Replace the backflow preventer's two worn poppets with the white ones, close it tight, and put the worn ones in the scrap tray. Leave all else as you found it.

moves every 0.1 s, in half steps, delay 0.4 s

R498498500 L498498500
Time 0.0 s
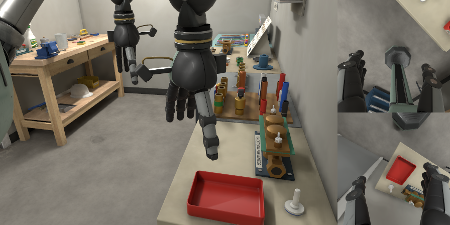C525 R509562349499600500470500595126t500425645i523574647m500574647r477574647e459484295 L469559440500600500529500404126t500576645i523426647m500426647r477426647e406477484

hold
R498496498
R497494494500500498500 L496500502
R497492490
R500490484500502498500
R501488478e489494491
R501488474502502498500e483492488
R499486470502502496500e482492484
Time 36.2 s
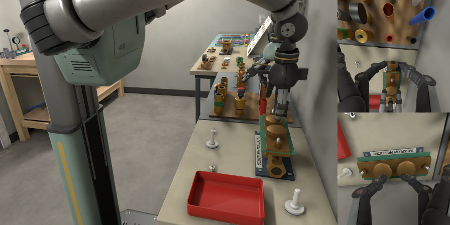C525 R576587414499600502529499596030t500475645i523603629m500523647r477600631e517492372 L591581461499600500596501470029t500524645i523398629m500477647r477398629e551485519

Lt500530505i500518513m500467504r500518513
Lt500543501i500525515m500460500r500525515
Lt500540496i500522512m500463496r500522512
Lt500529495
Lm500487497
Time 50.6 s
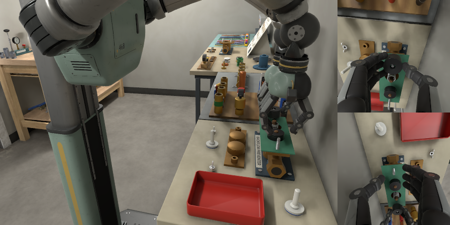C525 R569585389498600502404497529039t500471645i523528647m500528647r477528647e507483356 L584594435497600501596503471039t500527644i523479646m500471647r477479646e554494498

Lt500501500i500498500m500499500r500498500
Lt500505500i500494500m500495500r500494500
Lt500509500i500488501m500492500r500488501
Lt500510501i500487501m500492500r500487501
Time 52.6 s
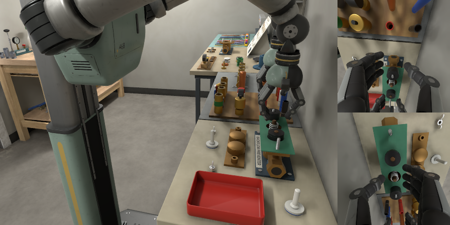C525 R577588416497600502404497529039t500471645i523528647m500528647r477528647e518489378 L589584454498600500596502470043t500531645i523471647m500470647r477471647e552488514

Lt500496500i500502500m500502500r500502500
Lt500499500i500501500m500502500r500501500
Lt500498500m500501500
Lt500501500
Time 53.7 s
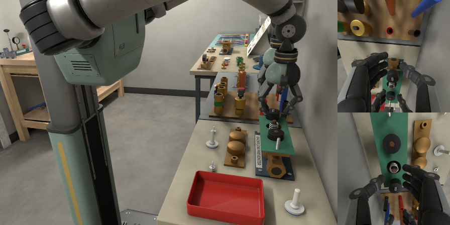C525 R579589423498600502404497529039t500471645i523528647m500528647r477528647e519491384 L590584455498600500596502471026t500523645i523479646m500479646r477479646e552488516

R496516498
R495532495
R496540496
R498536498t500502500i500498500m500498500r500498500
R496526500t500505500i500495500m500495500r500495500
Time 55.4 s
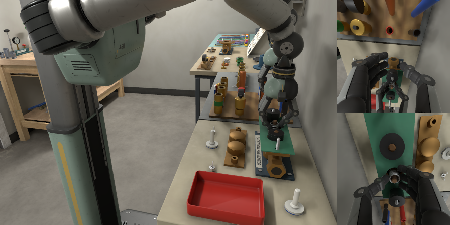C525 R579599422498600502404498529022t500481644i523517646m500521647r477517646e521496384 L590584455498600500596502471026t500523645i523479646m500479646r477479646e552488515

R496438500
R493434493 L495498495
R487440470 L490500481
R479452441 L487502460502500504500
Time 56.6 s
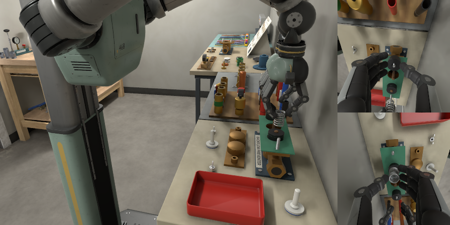C525 R572580399499600502404498529023t500480645i523518646m500520647r477518646e510481363 L585586438492600502595509471026t500523645i523479646m500479646r477479646e553490498

L494500485
hold
hold
hold
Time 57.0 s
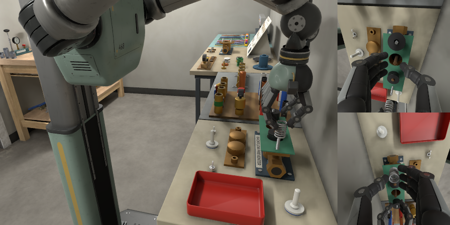C525 R568580387498600502404498529023t500480645i523518646m500520647r477518646e505480354 L580588422485599505594516471026t500523645i523479646m500479646r477479646e551494480

hold
L496500502
hold
R498498504
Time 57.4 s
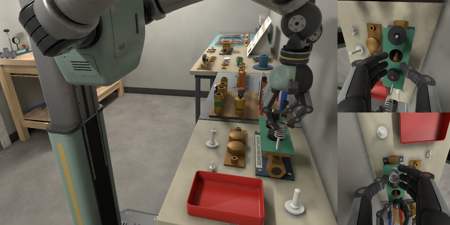C525 R568580387498600502404498529023t500480645i523518646m500520647r477518646e505480355 L579588420484599505594517471026t500523645i523479646m500479646r477479646e550494477

R500498504
R500498504
hold
L498498502
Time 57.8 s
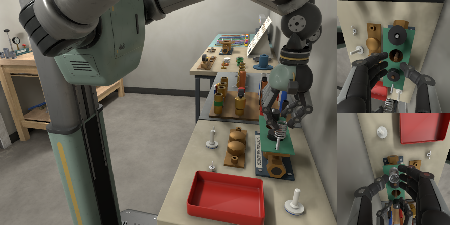C525 R568580387498600502404498529023t500480645i523518646m500520647r477518646e505480355 L579588420484599505594517471026t500523645i523479646m500479646r477479646e550494477

hold
L498506502
L498522502
L498532502
L498532502
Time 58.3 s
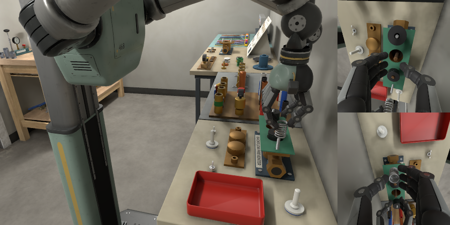C525 R568580388498600502404498529023t500480645i523518646m500520647r477518646e505480355 L579588420484599505594517471026t500523645i523479646m500479646r477479646e550494477

L498526502t500497500i500503500m500503500r500503500
L498518502t500496500i500505500m500504500r500505500
L496510502m500505500
Lt500496500i500505500m500505500r500505500
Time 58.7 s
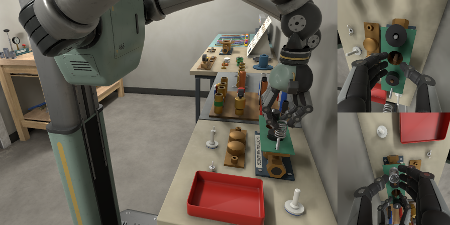C525 R568580388498600502404498529023t500480645i523518646m500520647r477518646e505480355 L579593420484599505594517471026t500523645i523479646m500479646r477479646e551497477

Lt500496500i500505500m500505500r500505500
Lt500496500i500505500m500505500r500505500
Lt500496500i500505500m500505500r500505500
Lt500496500i500504500r500504500
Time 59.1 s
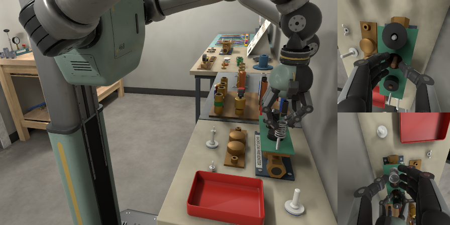C525 R568580388498600502404498529023t500480645i523518646m500520647r477518646e505480355 L579597420484599505594517471019t500520645i523483646m500483646r477483646e551500476

Lt500496500
Lt500499500i500500499m500501500r500500499
Lt500497498i500501499m500503498r500501499
Lt500494497i500502499m500505498r500502499
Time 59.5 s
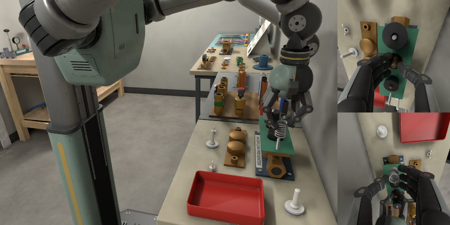C525 R568580388498600502404498529023t500480645i523518646m500520647r477518646e505480355 L579597420484599505594517471010t500516645i523488647m500488647r477488647e551500476

hold
Li500503499m500505498r500503499
L498498504m500506498
L497498506
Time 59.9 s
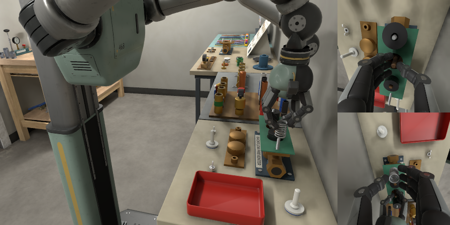C525 R568580388498600502404498529023t500480645i523518646m500520647r477518646e505480355 L579597420484599505594517471009t500515645i523490646m500488647r477490646e551500476

Lt500495498
hold
hold
Le497498494
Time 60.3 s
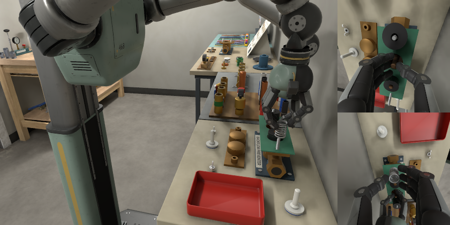C525 R568580388498600502404498529023t500480645i523518646m500520647r477518646e505480355 L579597420484599505594517471008t500513644i523493645m500488647r477493645e551500476

Le491482489
Le489478487
Lm500507498e489480487
L498490504e489478491
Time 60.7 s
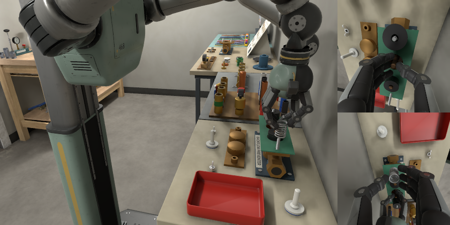C525 R568580388498600502404498529023t500480645i523518646m500520647r477518646e505480355 L579597420484599505594517471008t500513644i523493645m500488647r477493645e551500477

L498470502e490476497
L498452502e492476501
L494444501
L478448501
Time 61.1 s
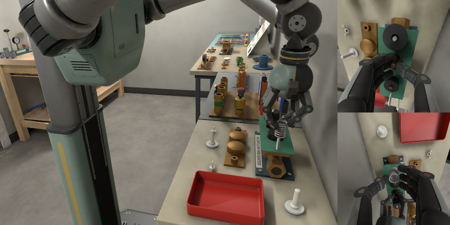C525 R568580388498600502404498529023t500480645i523518646m500520647r477518646e505480355 L579597420484599505594517471007t500513644i523493645m500488647r477493645e550495475

L448464500
L422482499
L408494497m500507497
L404502493
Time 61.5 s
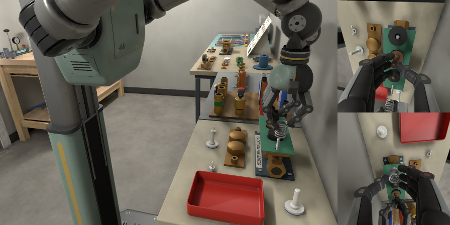C525 R568580388498600502404498529023t500480645i523518646m500520647r477518646e505480355 L578587420484599505594517471007t500513644i523493645m500488647r477493645e548488476

L401510488
L403518485
L404526481
L406534479
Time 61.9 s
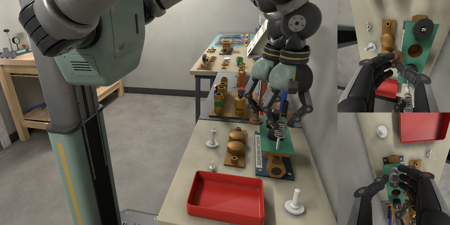C525 R568580388498600502404498529023t500480645i523518646m500520647r477518646e505480355 L562584420484599505594516471007t500513644i523493645m500488647r477493645e548483483

L414546480
L428560482
L451566488
R498498502 L472564495
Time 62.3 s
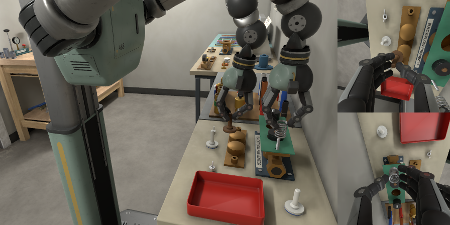C525 R568580388498600502404498529023t500480645i523518646m500520647r477518646e505480355 L541589416484599505594517471007t500513644i523493645m500488647r477493645e549485482

L490546499
L496526502498500500500t500497499m500504498
L498510504t500499500m500501500
L498504504t500501500i500499500m500499500r500499500
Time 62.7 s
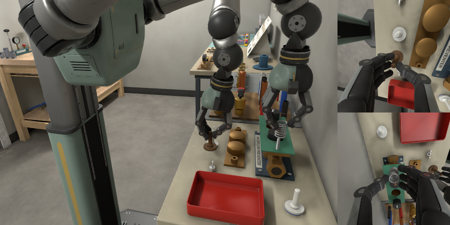C525 R568580387498600502404498529023t500480645i523518646m500520647r477518646e505480355 L527602412484599506594517471007t500513644i523493645m500488647r477493645e549495475

L500500502
Lt500501500i500498500m500499500r500498500
Lt500502500i500498500r500498500
Lt500505500i500495500m500496500r500495500
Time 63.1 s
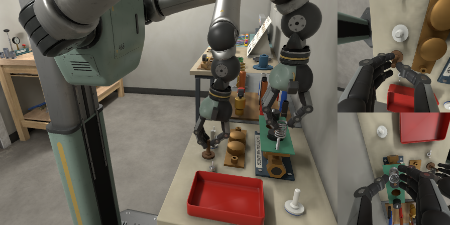C525 R568580388498600502404498529023t500480645i523518646m500520647r477518646e505480355 L527608412484599505594517471008t500514644i523493645m500487647r477493645e550500474

Lt500508500i500490501m500492499r500490501
Li500490501r500490501
Lt500504501i500492502m500495500r500492502
Li500495501r500495501
L498490502
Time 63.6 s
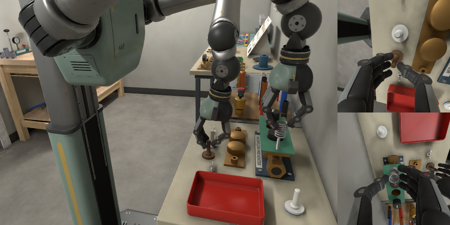C525 R568580387498600502404498529023t500480645i523518646m500520647r477518646e505480355 L527608412484599505594517471014t500517644i523490645m500485647r477490645e550500474

L498472502
L501456508
L505448525
L511454544
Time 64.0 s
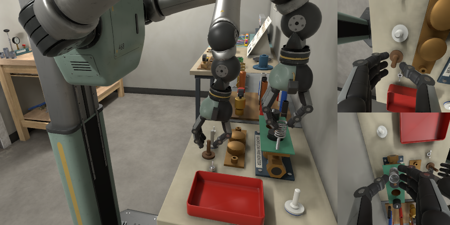C525 R568580387498600502404498529023t500480645i523518646m500520647r477518646e505480355 L527608412484599505594517471026t500522645i523480646m500479647r477480646e550500474

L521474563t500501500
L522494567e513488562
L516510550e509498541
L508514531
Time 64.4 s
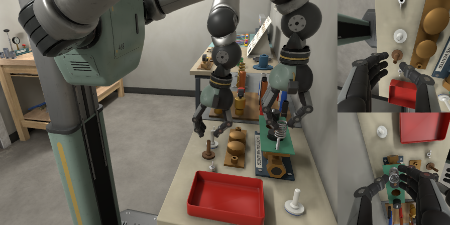C525 R568580387498600502404498529023t500480645i523518646m500520647r477518646e505480355 L528599415484599505594516471026t500522645i523479647m500479647r477479647e550494478

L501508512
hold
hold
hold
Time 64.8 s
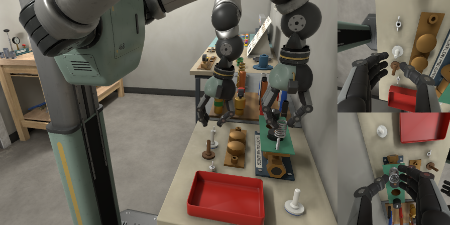C525 R568580388498600502404498529023t500480645i523518646m500520647r477518646e505480355 L532598427484599505594516471026t500523645i523479647m500479647r477479647e552491490

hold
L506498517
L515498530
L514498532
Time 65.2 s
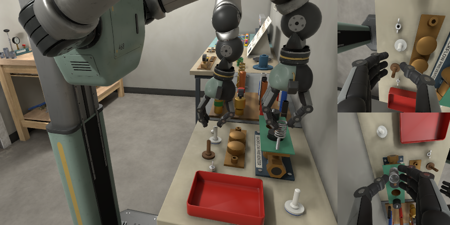C525 R568580387498600502404498529023t500480645i523518646m500520647r477518646e505480355 L533599428484599505594517471027t500523645i523479647m500479647r477479647e553492491

L511500527
L506500515
L502498504
hold
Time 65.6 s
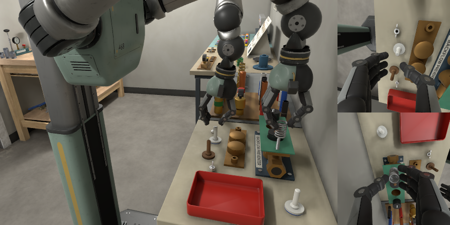C525 R568580388498600502404498529023t500480645i523518646m500520647r477518646e505480355 L535599432484599505594516471027t500523645i523479647m500479647r477479647e553492494

hold
hold
hold
L498514502
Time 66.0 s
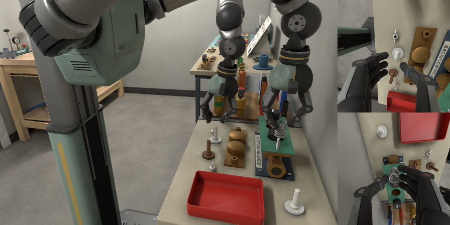C525 R568580388498600502404498529023t500480645i523518646m500520647r477518646e505480355 L536599435484599505594517471027t500523645i523479647m500479647r477479647e554492497

L498530502
L500536502
L500532500t500498500i500502500m500502500r500502500
L498524500t500495500i500505500m500505500r500505500
L496514502m500505500
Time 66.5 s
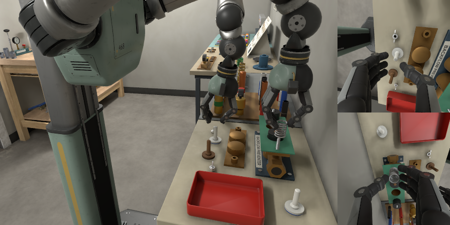C525 R568580388498600502404498529023t500480645i523518646m500520647r477518646e505480355 L536600435484599505594517471027t500523645i523479647m500479647r477479647e554492497

L496506502t500495500i500505500m500506500r500505500
Lt500495500i500505500m500506500r500505500
Lt500495500i500505500m500506500r500505500
Lt500495500i500505500m500505500r500505500
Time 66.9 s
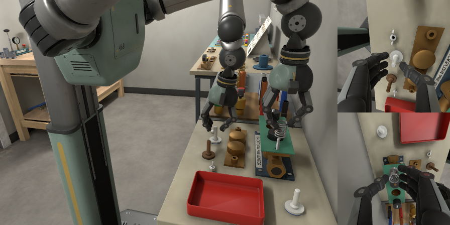C525 R568580388498600502404498529023t500480645i523518646m500520647r477518646e505480355 L537607434484599505594517471024t500522645i523481647m500480647r477481647e555497495

Lt500498500i500501500m500501500r500501500
Lt500495498i500501499m500503498r500501499
Lt500493497i500502499m500505498r500502499
Lt500492497i500503499r500503499
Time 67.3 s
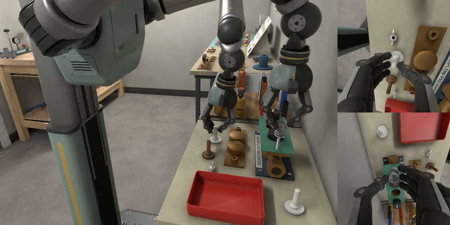C525 R568580388498600502404498529023t500480645i523518646m500520647r477518646e505480355 L536608435484599505594517471012t500516645i523487647m500487647r477487647e555498495

Lt500492497i500503499m500506498r500503499
Lm500507497
L500494502i500502499m500508497r500502499
L500474500m500509497e496478504
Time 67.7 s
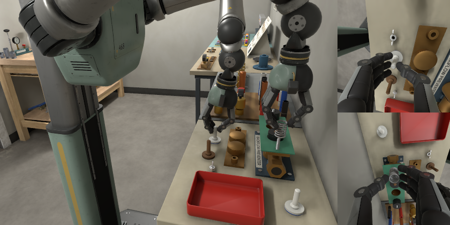C525 R568580388498600502404498529023t500480645i523518646m500520647r477518646e505480355 L536608435484599505594517471009t500514645i523489646m500487647r477489646e555498495

L504450498t500494498i500501500r500501500
L523430493
L546422485500500502500
L569434478
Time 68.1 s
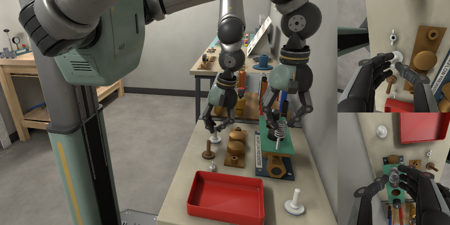C525 R568580388498600502404498529023t500480645i523518646m500520647r477518646e505480355 L537608435484599505594517471008t500512644i523492645m500487647r477492645e555498495

L586450474
L596464471
L598474467e487492442
L596484469e486500432
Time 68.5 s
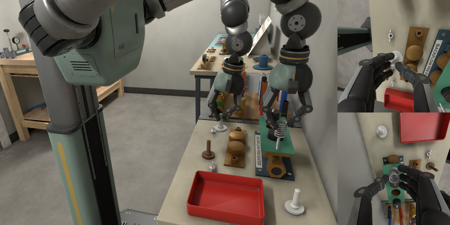C525 R568580388498600502404498529023t500480645i523518646m500520647r477518646e505480355 L542594433484599505594517471007t500512644i523493645m500487647r477493645e553489497

L590490472500500498500
L569496480
L546500487
L525502495
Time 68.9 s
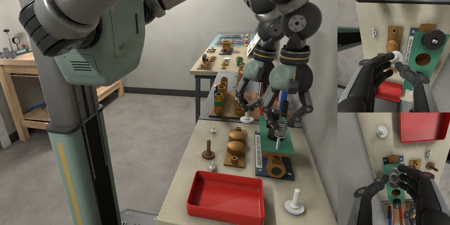C525 R568580388498600502404498529023t500480645i523518646m500520647r477518646e505480355 L563586426483598505594518471007t500512645i523493645m500487647r477493645e550485490

hold
L498498502500500498500
hold
hold
